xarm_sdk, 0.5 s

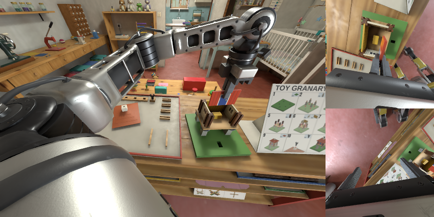R 343 -212 385, 0 0 -100, 0 100 0, 110. L 504 115 242, 4 -4 -100, -70 -71 0, 5. Base. Head 43 43. Camera 100 57 480, 53 50 -68, 69 -73 0
right.set_servo_cartesian([343.3, -212.1, 385.0, -180.0, 0.0, 180.0])
right.set_gripper_position(850)
left.set_servo_cartesian([504.1, 115.0, 242.2, -179.9, -3.3, -44.8])
left.set_gripper_position(39)
base.move(0.0, 0.0, 0.0)
head.move(43.3, 42.9)

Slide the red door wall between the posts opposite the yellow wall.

right.set_servo_cartesian([343.2, -211.8, 385.0, -180.0, 0.0, 180.0])
left.set_servo_cartesian([504.3, 84.6, 226.1, -180.0, -3.7, -44.3])
left.set_gripper_position(0)
base.move(-0.1, -0.1, 0.0)
